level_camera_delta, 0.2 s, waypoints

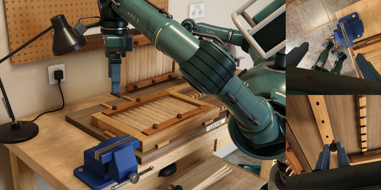R 215 469 1603, 0 100 0, 69 0 -72, 16. L -67 274 820, 0 100 0, -15 0 99, 110. Base. Camera 621, 1 36 93, 100 -2 0

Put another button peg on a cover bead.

R470500459500500500484 L500500500 B500500500
